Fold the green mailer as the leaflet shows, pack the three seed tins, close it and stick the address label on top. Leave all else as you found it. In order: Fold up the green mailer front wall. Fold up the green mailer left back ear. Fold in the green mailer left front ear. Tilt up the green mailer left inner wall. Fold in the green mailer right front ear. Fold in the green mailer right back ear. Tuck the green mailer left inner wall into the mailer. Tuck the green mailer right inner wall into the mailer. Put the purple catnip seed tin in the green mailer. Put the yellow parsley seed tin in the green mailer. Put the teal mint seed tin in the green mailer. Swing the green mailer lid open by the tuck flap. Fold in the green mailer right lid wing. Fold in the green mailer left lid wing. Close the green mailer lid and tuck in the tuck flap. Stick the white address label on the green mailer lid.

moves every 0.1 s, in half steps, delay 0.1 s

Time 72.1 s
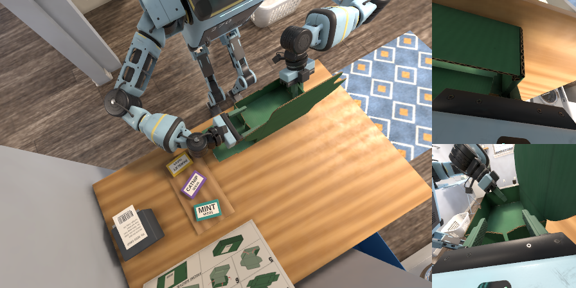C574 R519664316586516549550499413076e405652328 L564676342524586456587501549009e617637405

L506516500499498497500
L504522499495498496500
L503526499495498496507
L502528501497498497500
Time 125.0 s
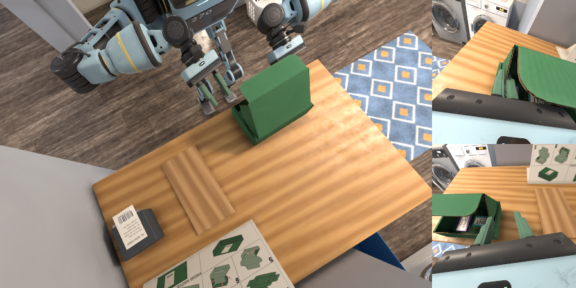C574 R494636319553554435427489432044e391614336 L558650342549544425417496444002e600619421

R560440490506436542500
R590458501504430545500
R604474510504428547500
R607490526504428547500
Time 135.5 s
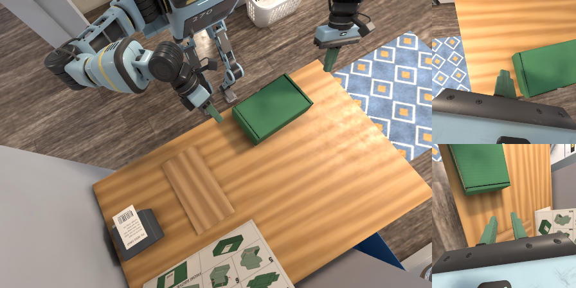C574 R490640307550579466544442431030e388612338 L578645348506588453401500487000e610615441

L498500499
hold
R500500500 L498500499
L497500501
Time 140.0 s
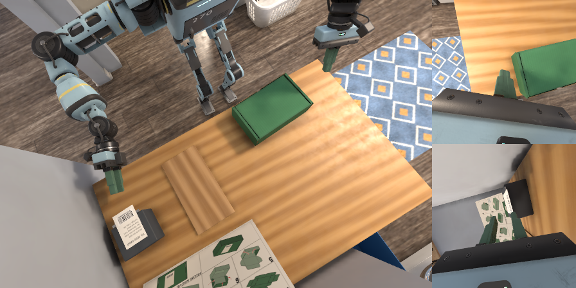C574 R406656251524518405495598518030e354629367 L578645348506588454401500488000e610615440

R500522479485492495500
R503518472490484497500
R504516468496480499500
R503512470498480499500
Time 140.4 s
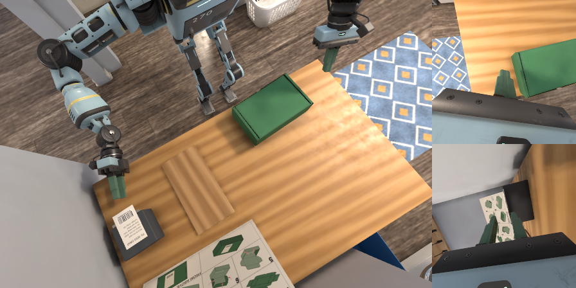C574 R406661247528505404499600505030e357632362 L578645348506588454401500488000e610615440

R505508472498482499500
R505508472498484499500
R508506469500486500500
R515504467500490500500
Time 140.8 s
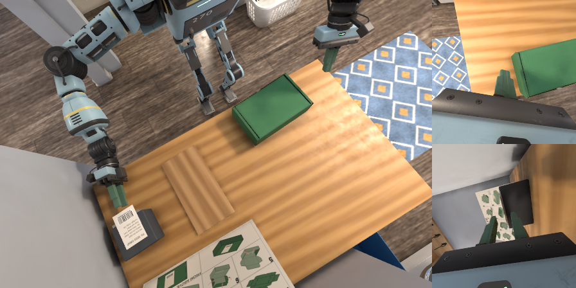C574 R407664240543503410498600503030e361635357 L578645348506588454401500488000e610615440

R515500471
R509500484501498498500
R502500494500500500485
R498500499500500500500
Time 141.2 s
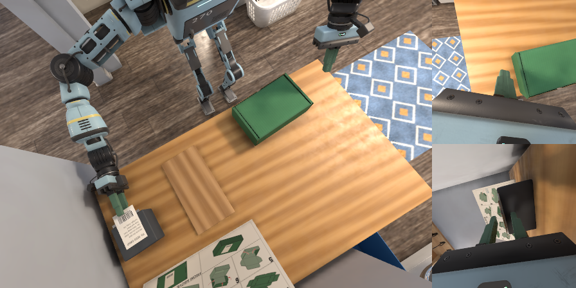C574 R410664234548503412498600503030e365637353 L578645348506588454401500488000e610615440

hold
hold
R500500500500500500485
hold
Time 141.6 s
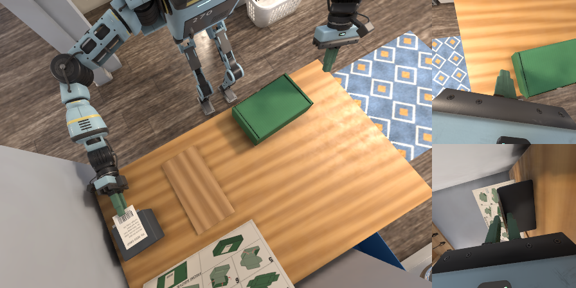C574 R410664234548503412498600503015e365637352 L578645348506588454401500488000e610615440

hold
hold
hold
hold
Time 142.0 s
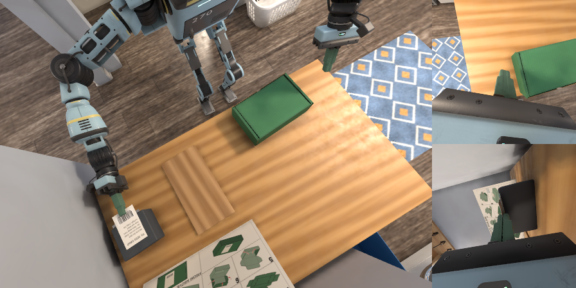C574 R410664234548503412498600502000e365637352 L578645348506588454401500488000e610615440

R484466531
R472432562
R480426594
R506448601500498500500
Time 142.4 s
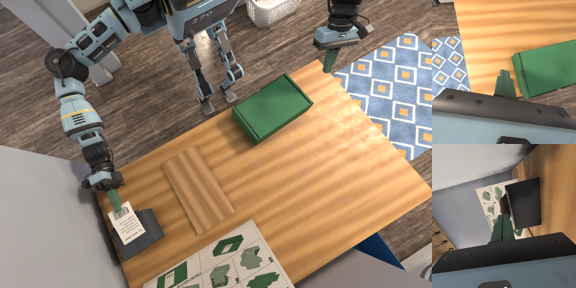C574 R408660237547503412498600503000e359633359 L578645347506588454401500488000e610615440

R531474579
R548490553
R556496541500498500500
R555498539
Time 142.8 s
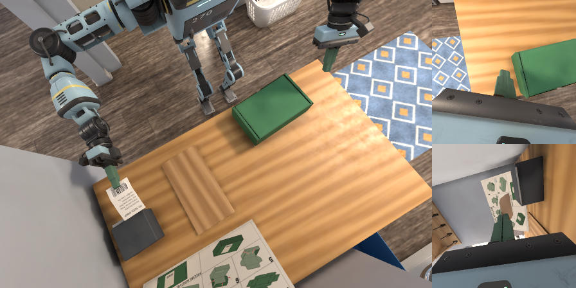C574 R411650256547503412498600503000e351628371 L578645348506588454401500488000e610615440

R571498548
R594498560500498500500
R609500566 L500500500
R611500567
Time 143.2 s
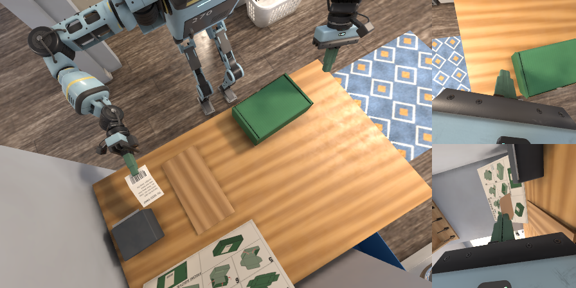C574 R427650266548503412499600503000e352627370 L577645348506588454401500488000e610615440

R611500567
R610500569
R610500569 L490500491
R608500568 L478502478
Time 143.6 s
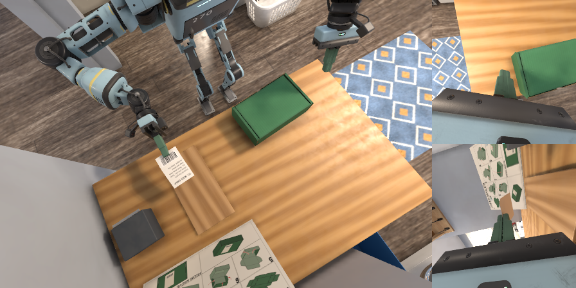C574 R451650281548504412498600503000e357632362 L577645348506588454401500488000e610615440

R608502568e568544432 L468504469500498500500
R606502570e581544429 L465504466
R608498570e594548429 L463502465
R608500570500498500500e611552435 L463502465500498500500
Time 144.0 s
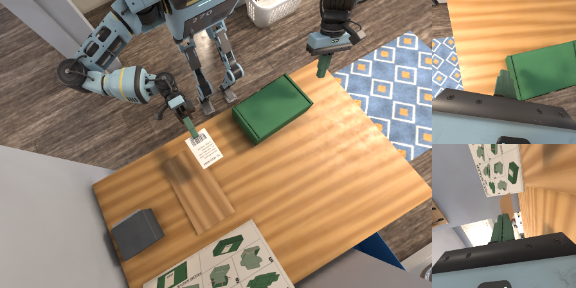C574 R474650296548504413498600503000e371641348 L571645342506588454401500487000e606614433

R607500572e623552443 L462502463
R605500571501500498500e633550452 L462502463
R605502573e644544464 L463502465498498499500
R604502575e648540478 L465502466
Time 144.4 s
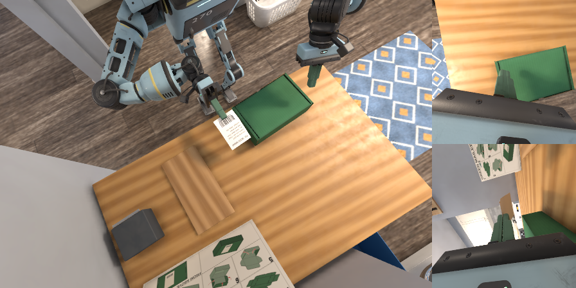C574 R498650312549504413498600503000e397652336 L563646334507589454401500486000e600613424

R603502579e649536493 L472500474
R600506580e645532507 L483500486
R575504562 L496500494
R542502534
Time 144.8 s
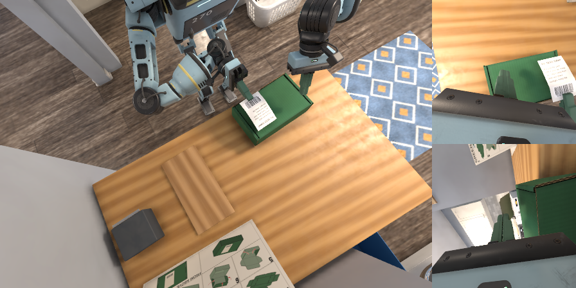C574 R520651328549503413498600503000e429660334 L557646329507588454401500485000e595613418

R515502511 L498500499
R503502503500498500500
hold
hold
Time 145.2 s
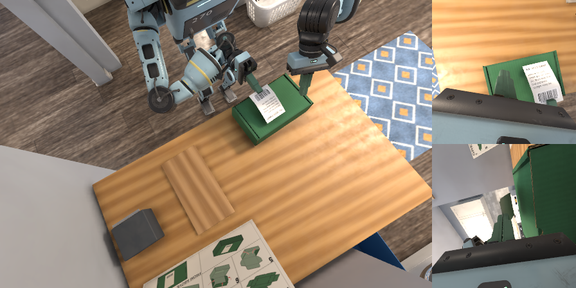C574 R525651333549503413498600503000e437662335 L557646328507588453401500485000e595613418

hold
hold
R502508501 L470504482
R506516500 L443508463
R506522500 L429512452
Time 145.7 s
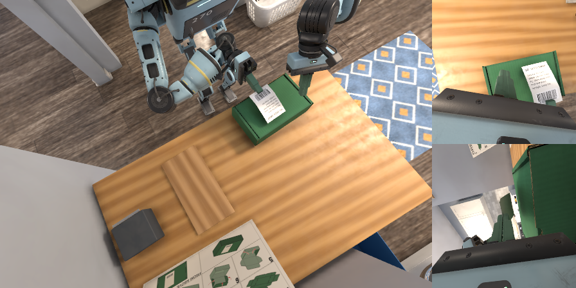C574 R525652333550503413498600503000e437662335 L557646328507588453401500485000e594613416

R506522500 L433516453
R506522502 L445534463
R506520502 L460550475
R506516502 L479556487
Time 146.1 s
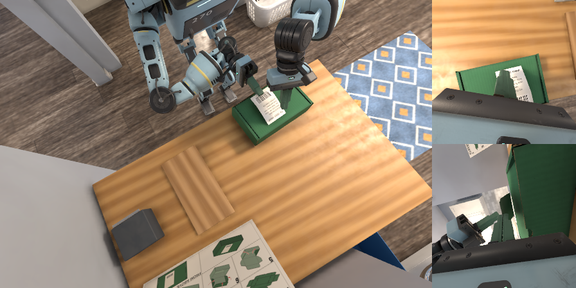C574 R527657333550503413498600503000e437664337 L541651318507588454401500485000e582614406

R504512499 L493550496
R502508501 L500542500
L502528501
L502516501
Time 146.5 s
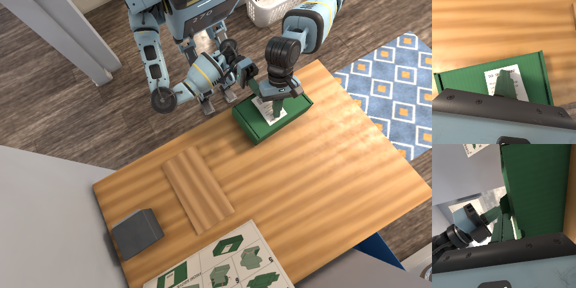C574 R528659333550503413498600502000e437666337 L538662316507588454401500485000e581620404

L502512501
hold
hold
R500496500501500498510
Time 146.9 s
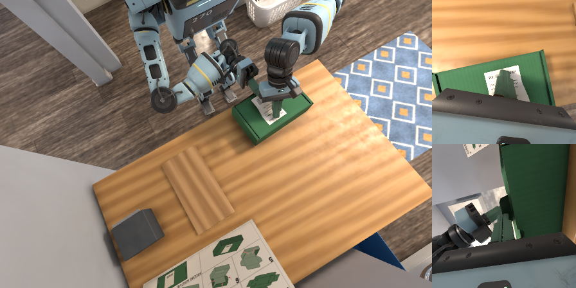C574 R528660333550503413498600502000e437666337 L538662316507588453401500485000e581620404

R500494500501500498512
R500494500e503492497
R501496498
R501498498
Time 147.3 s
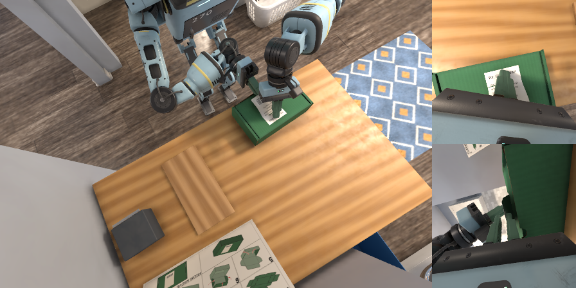C574 R528658334550503413499600503012e438665337 L538662316507588453401500485000e581620404

R499498502
R487498521
R475498540
R462496534
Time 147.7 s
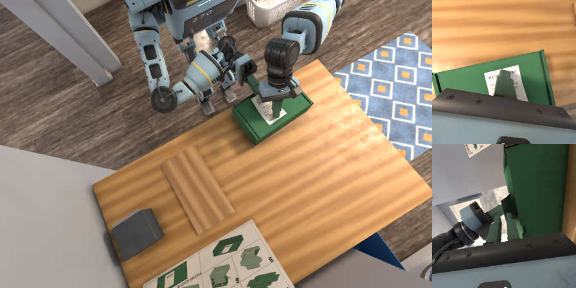C574 R526658337550503413499600503012e438665337 L538662316507588453401500485000e581620404

R454490513e470510501 L502508501
R443484475e434506496 L498492506
R435478446500500500508 L494474513
R437476427503500503500 L484468524
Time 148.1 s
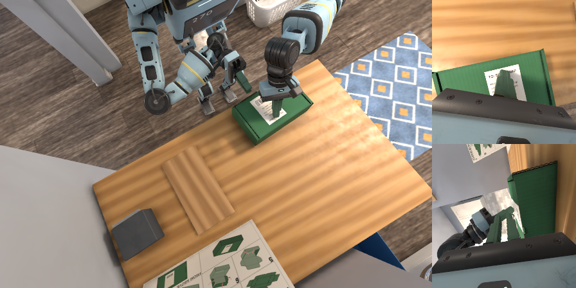C574 R515655336550504413498600503012e431667337 L538661317507588453401500485000e581620404

R444476419507500504520 L476484534e506482506
R455478412511500506500 L479512531e508492507
R462480408512500508532 L484532522e509512505
R467482406512500508500 L492532512e506516502
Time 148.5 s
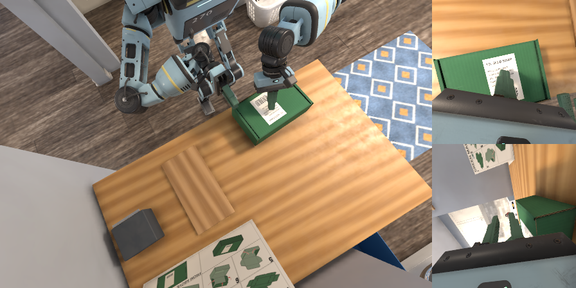C574 R504650318550511414495599509029e409659335 L533660323507588453401500485000e583617405

R467484406512500508520 L496520505
R467482407512500508500
R467482412513500506504 L499506502
R477488434511500506500 L496488507
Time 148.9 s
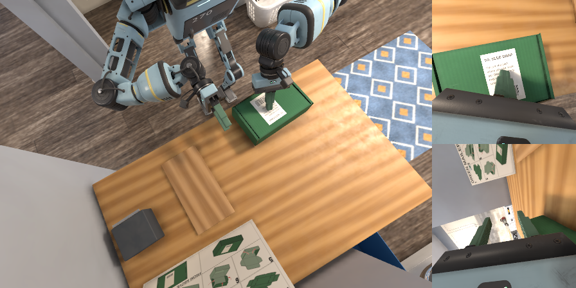C574 R496646298548521415489598518060e395649335 L533663324507588453401500485000e583619406

R486492460 L489468515
R495496484 L481468527
R497498495500500500500 L478490537
L479518531
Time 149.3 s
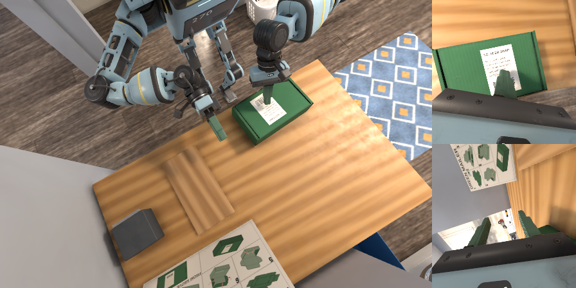C574 R494645290548526416487597522060e391645336 L530658328507588453401500485000e583616406

L488536519
L493532510
L497514503
L497506501
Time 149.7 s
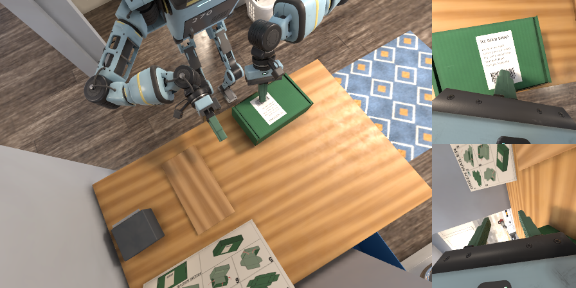C574 R494645290548526416487597522060e391645336 L527663332507588453401500485000e584618407

L500506500502500501500
hold
hold
L508468507502500501511
L522432517502500501521
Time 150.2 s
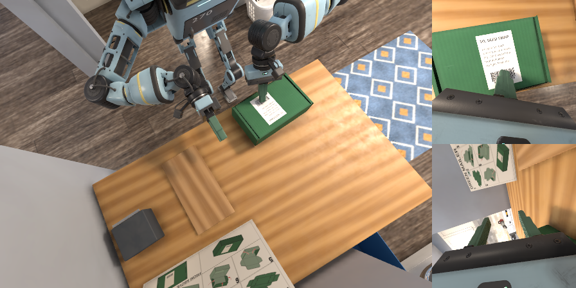C574 R494645290548526416487597522060e391645336 L527663332507588453401500485000e584618407

L544426533
L564450548500500500513e554474555
L577464556e562480568
Re501492498 L578468557500500500511
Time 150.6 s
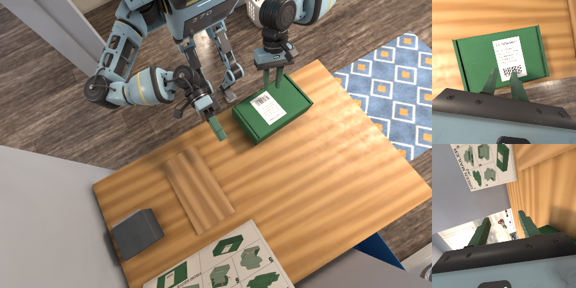C574 R494645290548526416487597522060e391645336 L536650339507588454401500485032e592612414

L578470559
L578468559500500500510
L578470559
L575470554502500501507
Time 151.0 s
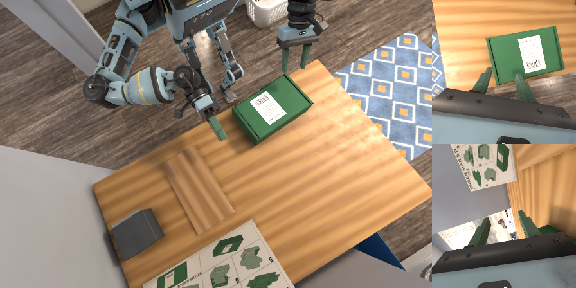C574 R494645290548526416487597522060e391644336 L553643352507588453401500485053e604611431

L565476546
L549482537
L527490521
L508496507
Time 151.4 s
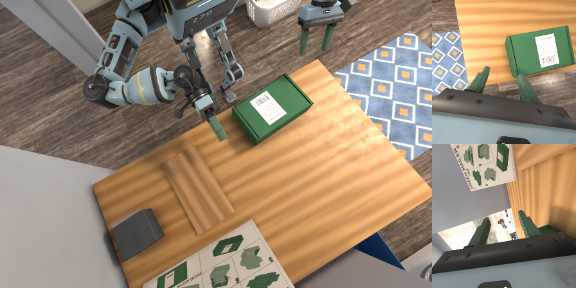C574 R494645290548526416487597522060e391644336 L567638362507588454401500485060e611612445

hold
hold
hold
hold
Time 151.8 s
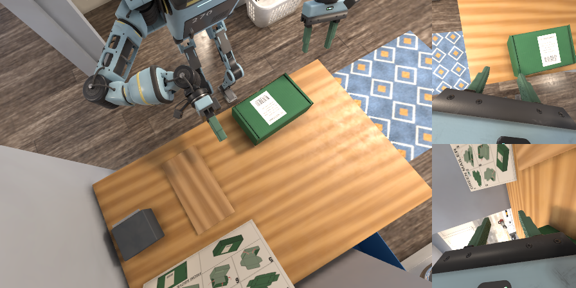C574 R494645290548526416487597522060e391644336 L568638363507588454401500485060e612612446

hold
hold
hold
hold
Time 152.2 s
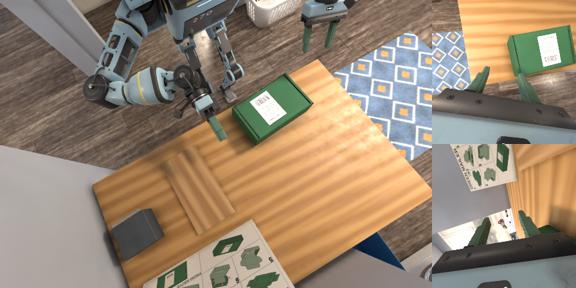C574 R494645290548526416487597522060e391644336 L568638363507588454401500485060e612612446

hold
hold
hold
hold
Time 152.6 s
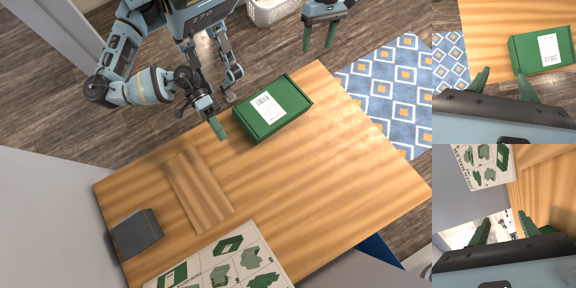C574 R494645290548526416487597522060e391644336 L568638363507588454401500485060e612612446

done
